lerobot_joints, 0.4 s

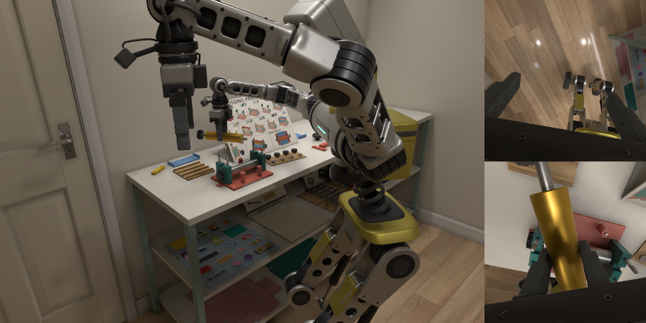R joints 79 80 -65 99 -90 104 45, 390 -447 181, 0 0 -100, -46 -89 0, 36. L joints -33 146 50 59 130 -111 16, 459 316 441, 0 0 -100, 0 -100 0, 110. Torso joints 373. Base. Camera 398 914 622, -6 -92 -38, -100 8 -5
{"right_j1.pos": 78.7, "right_j2.pos": 80.4, "right_j3.pos": -65.2, "right_j4.pos": 98.7, "right_j5.pos": -90.0, "right_j6.pos": 103.8, "right_j7.pos": 45.5, "right_grip.pos": 33, "left_j1.pos": -33.0, "left_j2.pos": 146.3, "left_j3.pos": 49.6, "left_j4.pos": 58.9, "left_j5.pos": 129.9, "left_j6.pos": -111.2, "left_j7.pos": 16.0, "left_grip.pos": 100, "t1.pos": 372.6, "forward.pos": 0.0, "left.pos": 0.0, "turn_left.pos": 0.0}

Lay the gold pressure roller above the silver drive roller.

{"right_j1.pos": 77.4, "right_j2.pos": 85.7, "right_j3.pos": -63.6, "right_j4.pos": 106.9, "right_j5.pos": -86.8, "right_j6.pos": 103.4, "right_j7.pos": 20.2, "right_grip.pos": 21, "left_j1.pos": -32.9, "left_j2.pos": 146.2, "left_j3.pos": 49.6, "left_j4.pos": 59.1, "left_j5.pos": 129.8, "left_j6.pos": -111.2, "left_j7.pos": 16.1, "left_grip.pos": 100, "t1.pos": 372.8, "forward.pos": 0.0, "left.pos": 0.1, "turn_left.pos": 0.0}
